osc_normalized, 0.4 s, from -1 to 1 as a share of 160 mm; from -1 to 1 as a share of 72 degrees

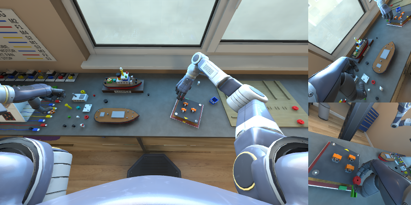R 517 -187 56, 0 0 -100, -75 66 0, 26, tips 15 27 125, 24 68 125, 6 67 125, -10 40 66, -21 39 59. L 344 421 232, 0 -1 -100, -88 48 0, 21, tips 17 -22 107, 17 -72 108, 6 -43 74, -10 -40 66, -21 -39 60. Base. Head 0 57. Camera 103 1 631, 54 0 -84, 0 -100 0

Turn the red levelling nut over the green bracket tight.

[-0.002, 0.001, -0.005, 0.001, -0.003, -0.346, 0.83, 0.004, 0.059, -0.018, -0.006, -0.017, -0.006, 0.000, -0.017, -0.011, 0.000, 0.003, -0.017, 0.005, 0.000, -0.019, 0.001, 0.002, -0.001, 0.000, 0.000, 0.000, 0.57, 0.000, 0.000, 0.000, 0.000, 0.000, 0.000, 0.000, 0.000, 0.000, 0.000, 0.000, 0.000, 0.000, 0.000, 0.000, 0.000, 0.000, 0.000, 0.000, 0.000]
